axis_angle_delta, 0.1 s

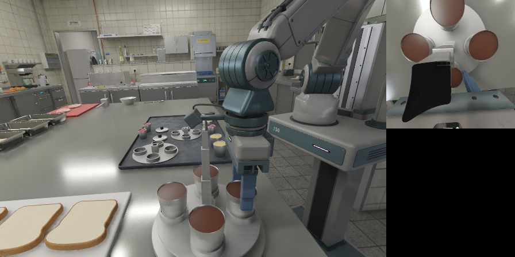R 557 271 937, 1 1 -100, -32 -95 -1, 57. Camera 728 522 1170, -29 -90 -33, -95 32 -5

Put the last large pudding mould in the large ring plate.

position: 0.0 0.0 0.0; gripper: 7.0
